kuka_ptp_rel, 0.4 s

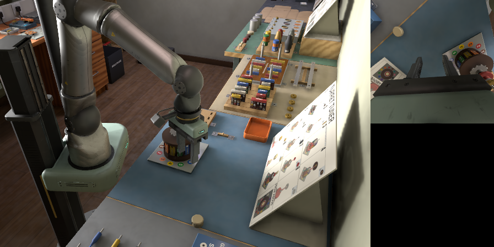R joints 35 5 8 112 0 62 112, 402 -189 139, 0 1 -100, -65 76 0, 48. Torso joints 371. Base. Camera 433 -862 703, -5 82 -57, 100 5 -1

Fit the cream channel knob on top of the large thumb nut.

PTP_REL {A1 5.95, A2 12.14, A3 -1.52, A4 -7.14, A5 -1.42, A6 -4.91, A7 -19.00}
